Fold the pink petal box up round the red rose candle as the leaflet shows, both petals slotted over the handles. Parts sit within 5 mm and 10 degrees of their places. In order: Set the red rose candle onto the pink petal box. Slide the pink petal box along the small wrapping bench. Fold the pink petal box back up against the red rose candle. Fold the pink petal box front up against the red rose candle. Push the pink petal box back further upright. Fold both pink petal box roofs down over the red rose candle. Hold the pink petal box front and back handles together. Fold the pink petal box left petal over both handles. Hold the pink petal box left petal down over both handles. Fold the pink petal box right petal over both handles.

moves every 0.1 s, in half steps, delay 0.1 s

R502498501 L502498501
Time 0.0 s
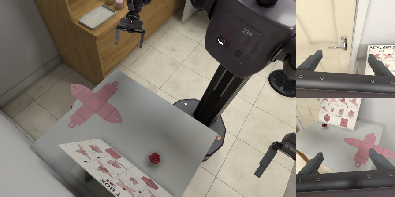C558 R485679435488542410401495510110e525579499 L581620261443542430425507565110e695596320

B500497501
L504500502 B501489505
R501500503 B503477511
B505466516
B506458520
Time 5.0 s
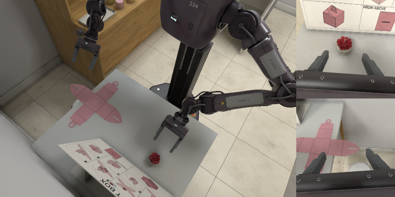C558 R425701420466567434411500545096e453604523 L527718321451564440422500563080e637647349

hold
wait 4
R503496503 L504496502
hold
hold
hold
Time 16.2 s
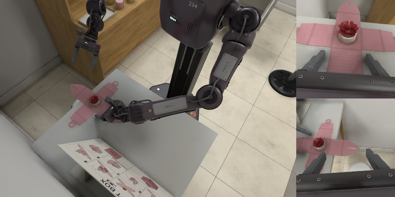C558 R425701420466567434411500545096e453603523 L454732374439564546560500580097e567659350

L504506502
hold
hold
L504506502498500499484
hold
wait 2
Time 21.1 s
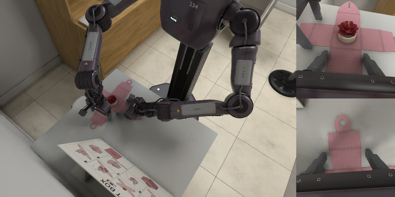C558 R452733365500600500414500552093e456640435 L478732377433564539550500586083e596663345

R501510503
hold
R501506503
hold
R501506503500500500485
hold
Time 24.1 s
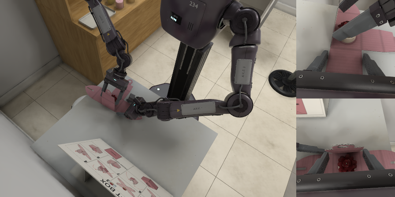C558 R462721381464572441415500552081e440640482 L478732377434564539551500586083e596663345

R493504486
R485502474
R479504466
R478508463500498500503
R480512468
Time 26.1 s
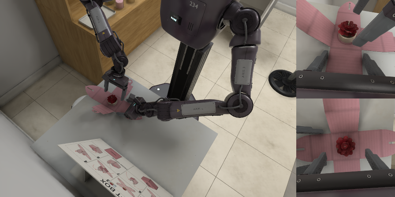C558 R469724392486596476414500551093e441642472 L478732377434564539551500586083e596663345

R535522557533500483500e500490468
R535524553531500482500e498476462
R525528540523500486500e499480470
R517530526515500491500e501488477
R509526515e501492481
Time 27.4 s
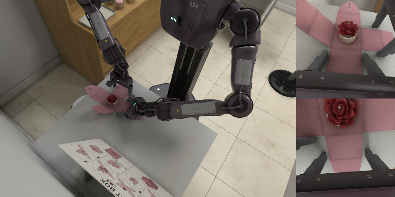C558 R476734405500600500414500551093e441637463 L478732377434564539551500586083e596663345

hold
hold
hold
hold
R500492500497500503500
R500478500493500506500
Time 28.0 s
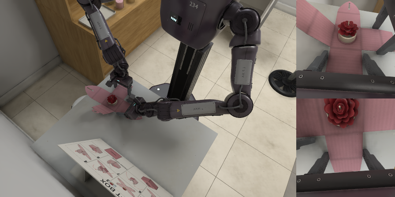C558 R476734405500600500414500551080e441637463 L478732377434564539551500586083e596663345

R498466495485500509500
R496462490478500513500
R492460484472500515500
R487462478470500516500
R483466472469500518500
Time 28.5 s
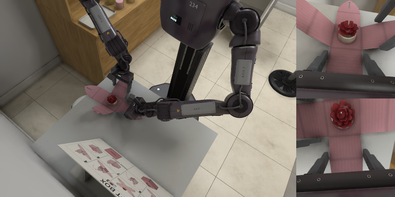C558 R475725402489598482414500552081e439634471 L478732377433564539550500586083e596663345

R481472466468500520500
R478480463468500520500
R479490461468498520500
R482498465468498520500
R486504471470498520500e501502524
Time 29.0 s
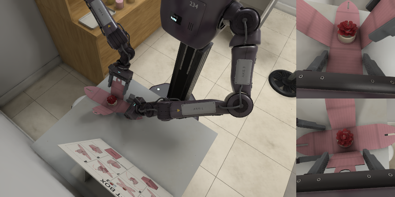C558 R469718392473585454414500552081e439634480 L478732377433564538550500587083e596663345

R491508479474498517500e499492508
R494508487477498514500e497488490
R501508492480498513500e498496478
R503506499485498511500e501504472
R509502515491498505500e501508492
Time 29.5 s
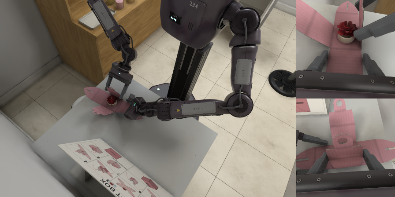C558 R466719388461566436415500552081e438632478 L478732377433564538550500587083e596663345

R517500528e503514514
R524502536502498501500e504516517
R525506538502498501510e506522511
R524512536502500501503e507528509
R523516533502500501529e508530507
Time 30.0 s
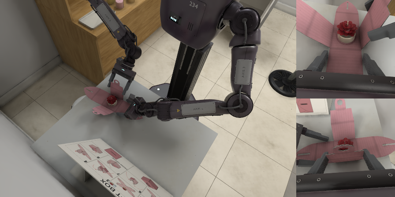C558 R470719395460564434414500552081e439637481 L478732377434564539550500586083e596663345

R515514521e507522505
R508506507
hold
hold
hold
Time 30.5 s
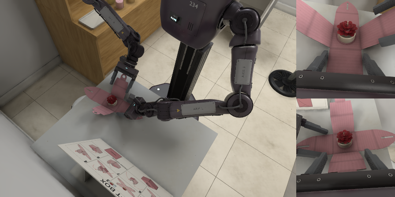C558 R473721399460565435415499552104e440640482 L478732377434564539550500586083e596663345

R503500503498498499500
R509504515496492498500e502502522
R513508527494486498500e505504547
R510512534491476494500e508490577
R504512534490468492500e511472600
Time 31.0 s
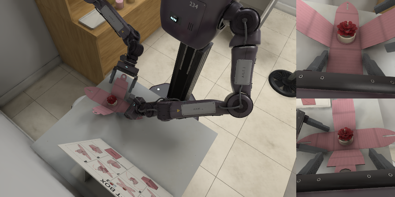C558 R474722402467563430410503545110e441639492 L478732377434564539550500586083e596663345

R490508520492466488500e515458597
R476502505493466484500e518456583
R469500496493464484500e516464561
R469498492494464483500e512476535
R469494481495466481500
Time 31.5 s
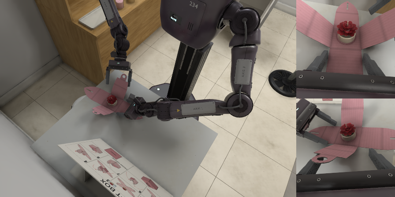C558 R469724405500559419402517513110e445630511 L478732377434564539550500586083e596663345

R469492470496468479500
R470492458498470478500
R471492449500470478500
R474492446502470479500
R477494445503472482500
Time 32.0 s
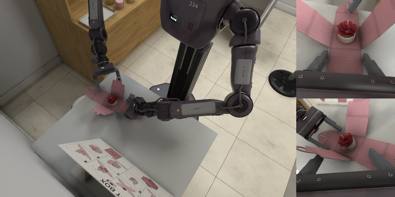C558 R460722395535554423408537483110e441630500 L478732377434564539550500586083e596663345

R482498448504472484500
R489498452503470488500
R501498466503468493500
R509498478502464496500
R512500486501462498500
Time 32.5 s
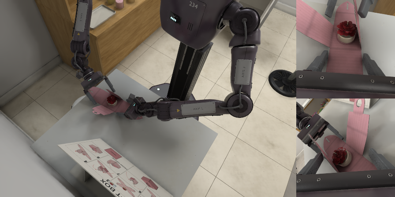C558 R457722383562550440422548459110e438633478 L478732377434564539550500586083e596663345

R513500490500464500500
R514490497494470504500
R513480505484476508500
R514474512473480513500
R514470514469484513500
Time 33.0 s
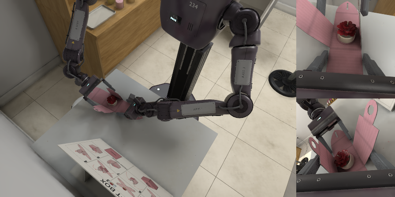C558 R460719382576549456436541435110e438629469 L478732377434564539550500586083e596663345

R512468513469484513500
R512470513469484513500
R510472513468484511500
R509474510470484510500
R506480507477488508500
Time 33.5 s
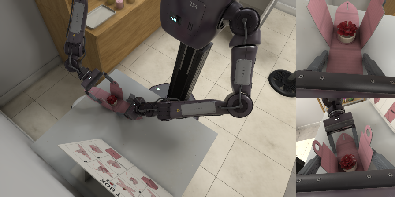C558 R462712385577544454444510417110e437625475 L478732377434564539550500586083e596663345

R505488504485494505500
R503494503493496501500
hold
hold
R504498502500500500490 L502504501498500499509
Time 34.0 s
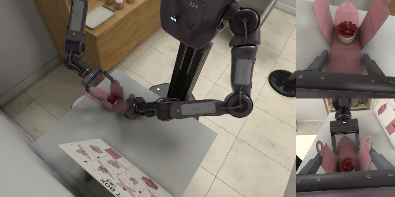C558 R463709386578542454449500414110e437624476 L478732377434564539550500586083e596663345

R504498502500500500490
R502500501500502500490
hold
hold
R502498501499500502490
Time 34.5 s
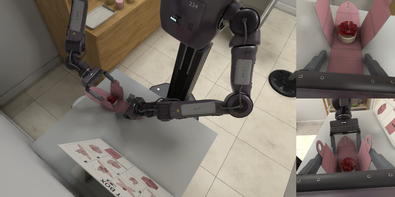C558 R463710386578542453448500415100e437624476 L478732376434564539550500586092e596663345

R502498501499500502490 L504504506500500500500
hold
hold
L503494503
L503484503498500499484
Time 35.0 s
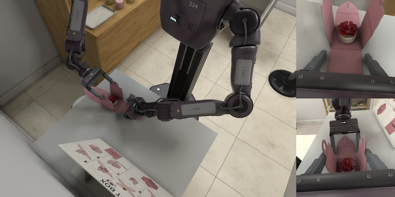C558 R463710386577542453448500415090e437624476 L478732377433564539550500586092e596663345

L497480501498500499500
L495486502500502500468
L494492504
L495496502500502500480
L497498503
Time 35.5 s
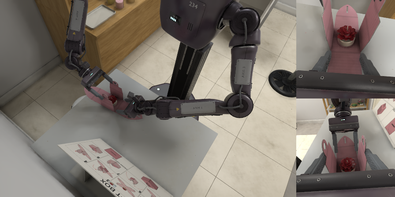C558 R463710386577542453448500415090e437624476 L477729377434564539551500586055e595662344

hold
hold
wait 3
R504498500
hold
hold
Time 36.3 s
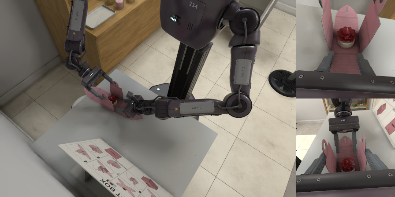C558 R463710386577542453448500415090e437624476 L476729378434564539551500586055e594662344

hold
R503498499500496500500 L494500504
R501498498501492498500 L485502509500498500500
L476506516500496500500
L475508520500496500500
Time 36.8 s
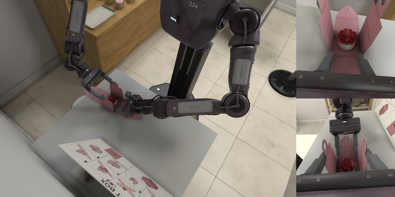C558 R463709385579542456451501413090e437624474 L473729379434564538550500587055e591663345

R503498503 L483512515
L495512507
L502506501
hold
R503498499499500502490
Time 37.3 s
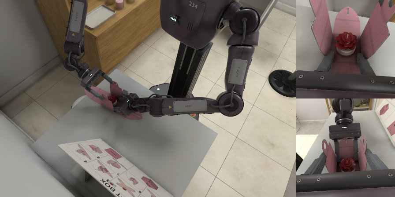C558 R463709386579542456451501413090e437624474 L470731381433564538549500587055e588665347

R503498499499500502490
R502498501500500500490
hold
hold
R502500501500500500490
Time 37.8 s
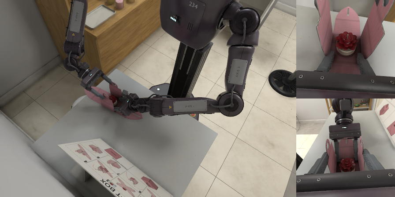C558 R463709385579542456451500413080e437624474 L470731381433564538549500587055e588665347

R502500501500500500490
R502498501500500500490
R504498500500500500490
R504498500500500500490
R502498501500500500490
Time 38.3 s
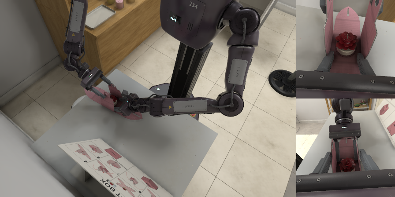C558 R463710385579542456451500413060e437624474 L470731381433564538549500587055e588665347

R502498501500500500490
R502498501499500502490
R502498501499500502490
R502498501500500500490
R502498501500500500490
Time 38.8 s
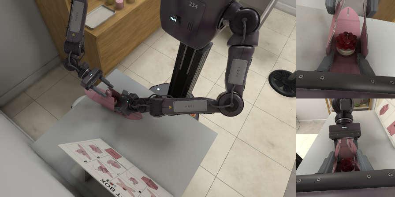C558 R463710385579542456451500413051e437624474 L470731381433564538549500587055e589665347

R502498501500500500490
R502498501502500501490
R504498502502500501490
R504498502500500500490
R502498501500500500490
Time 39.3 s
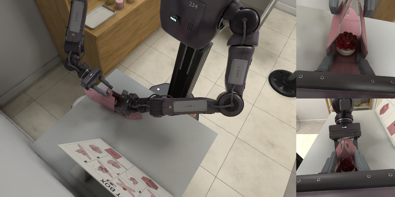C558 R463709386579542456451500413041e437624474 L470731381433564538549500587054e589665347

R503498499
R503498499500500500489
hold
hold
hold
R504500502
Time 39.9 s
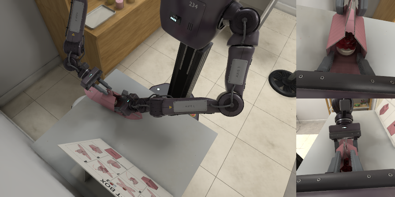C558 R463709385579542456451501413022e437624474 L470731381433564538549500587054e589665347

R504502502
R504506502
R502512501 L502502501
R502518501
R502522501
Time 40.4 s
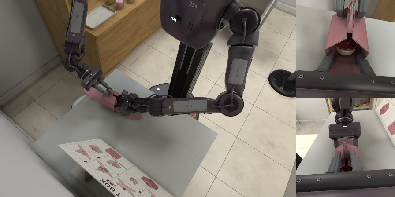C558 R463711385579542456451500413022e437626473 L470731381433564538549500587055e588665347

R504522502
R502516501
R502510501
hold
hold
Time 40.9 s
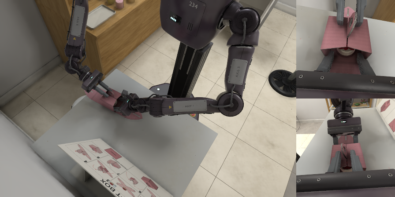C558 R463715385579542456451501413022e438628472 L470731381433564538549500587055e588665347

R502500501500500500478
hold
hold
hold
hold
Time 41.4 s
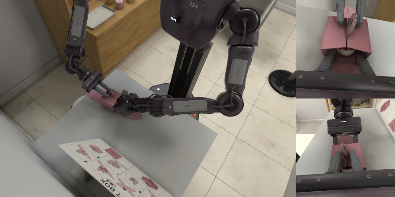C558 R463715385579542456451500413014e438628472 L470731381433564538549500587055e588665347

hold
hold
hold
L504500500
L512492496
L519484490500500500506
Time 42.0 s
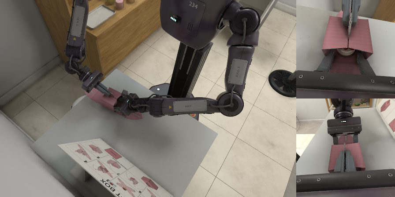C558 R463715385579542456451501413002e438628472 L470731381434564538549500587055e589664347

L531482482498500495500
L541490480492500488519
L538496481487500480500
L529500486485500472530
L525502486483500467500
